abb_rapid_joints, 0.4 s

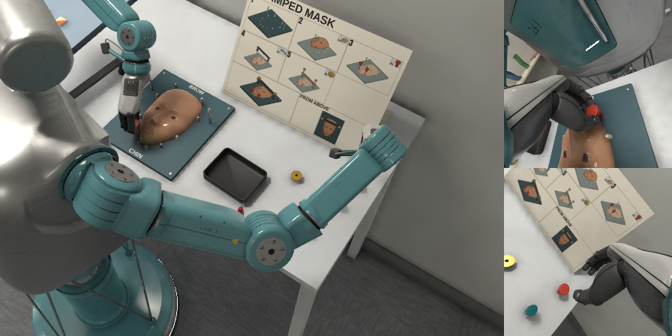R joints 56 44 -9 71 63 -87 -33, 588 -434 113, 0 0 -100, 87 50 0, 44, tips 15 17 124, 24 76 125, 6 76 125. L joints 100 30 -108 118 118 -55 -67, 296 49 51, 1 0 -100, 77 64 1, 18, tips 15 -30 124, 23 -64 125, 6 -63 125. Torso joints 279. Base. Camera -86 -738 1154, 38 38 -84, 72 -70 2
T_ROB_R: MoveAbsJ [55.8,44.3,-9.4,71.4,62.7,-86.7,-32.6], vmax, fine, tool0;
T_ROB_R: g_MoveTo 43.6;
T_ROB_R: Set_thumb [15.2,17.4,124.0];
T_ROB_R: Set_index [23.9,75.9,125.4];
T_ROB_R: Set_middle [6.0,76.2,125.4];
T_ROB_L: MoveAbsJ [99.9,30.4,-107.8,117.8,117.7,-55.2,-67.3], vmax, fine, tool0;
T_ROB_L: g_MoveTo 18.4;
T_ROB_L: Set_thumb [15.1,-30.1,124.2];
T_ROB_L: Set_index [23.4,-64.3,125.4];
T_ROB_L: Set_middle [6.3,-62.6,125.0];
Set_torso [279.3];
Set_base [0.0,0.0,0.0];

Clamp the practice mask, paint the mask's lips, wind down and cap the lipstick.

T_ROB_R: MoveAbsJ [55.9,44.2,-9.5,71.1,62.7,-86.7,-32.7], vmax, fine, tool0;
T_ROB_R: Set_thumb [15.3,17.3,123.9];
T_ROB_R: Set_index [23.9,75.9,125.3];
T_ROB_R: Set_middle [6.0,76.1,125.6];
T_ROB_L: MoveAbsJ [98.1,29.9,-108.6,116.6,116.2,-54.5,-68.1], vmax, fine, tool0;
T_ROB_L: g_MoveTo 3.8;
T_ROB_L: Set_thumb [18.6,-57.5,113.7];
T_ROB_L: Set_index [21.1,-48.3,119.5];
T_ROB_L: Set_middle [5.8,-50.3,119.7];
